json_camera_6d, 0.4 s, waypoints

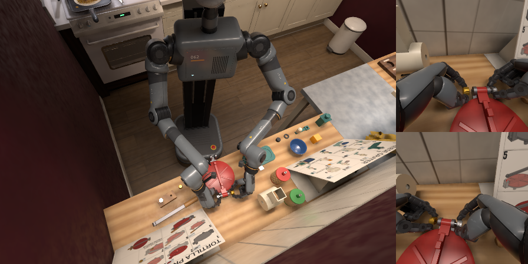R 91 311 1003, 50 14 85, 11 97 -23, 5, tips 17 31 123, 25 60 125, 6 45 63, -14 43 56. L 177 292 1023, -64 50 58, -45 -86 24, 5, tips 16 -31 123, 25 -62 126, 6 -44 67, -13 -42 60. Base. Camera 1070, 4 -45 -89
{"right": {"position": [0.091, 0.311, 1.003], "rotation": [0.860, -0.205, -0.467, 0.107, 0.968, -0.227], "gripper": 0.005, "thumb": [0.017, 0.031, 0.123], "index": [0.025, 0.060, 0.125], "middle": [0.006, 0.045, 0.063], "ring": [-0.014, 0.043, 0.056]}, "left": {"position": [0.177, 0.292, 1.023], "rotation": [-0.619, 0.106, -0.778, -0.451, -0.859, 0.242], "gripper": 0.005, "thumb": [0.016, -0.031, 0.123], "index": [0.025, -0.062, 0.126], "middle": [0.006, -0.044, 0.067], "ring": [-0.013, -0.042, 0.060]}, "base": [0.000, 0.000, 0.000]}

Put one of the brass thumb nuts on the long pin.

{"right": {"position": [0.093, 0.310, 1.003], "rotation": [0.857, -0.199, -0.475, 0.102, 0.970, -0.222], "gripper": 0.000, "thumb": [0.020, 0.041, 0.120], "index": [0.024, 0.050, 0.122], "middle": [0.006, 0.045, 0.064], "ring": [-0.013, 0.042, 0.056]}, "left": {"position": [0.177, 0.292, 1.023], "rotation": [-0.623, 0.100, -0.775, -0.443, -0.862, 0.245], "gripper": 0.000, "thumb": [0.018, -0.037, 0.122], "index": [0.024, -0.057, 0.124], "middle": [0.006, -0.044, 0.067], "ring": [-0.013, -0.042, 0.060]}, "base": [0.000, 0.000, 0.001]}
